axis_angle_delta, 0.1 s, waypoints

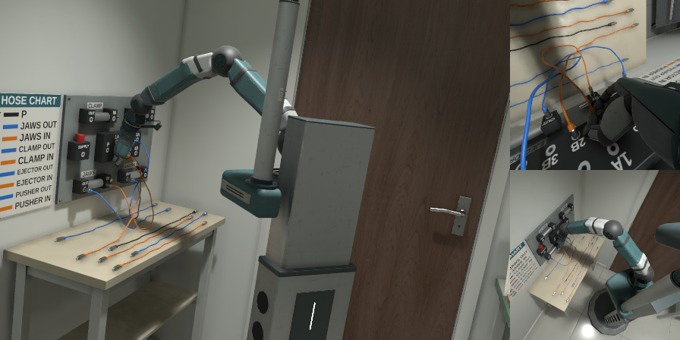R 621 369 241, 78 -8 -62, -51 49 -71, 7, tips 18 31 107, 18 63 108, 7 44 74. Base. Camera -1212 879 602, 85 -50 -18, -48 -86 15

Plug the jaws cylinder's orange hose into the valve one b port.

position: -0.3 -0.2 -0.1; rotation: 0.33 -0.94 -0.04 0.3; gripper: 0.7; thumb: 0.0 0.0 0.0; index: 0.0 0.0 0.0; middle: 0.0 0.0 0.0
base: 0.0 0.0 0.0
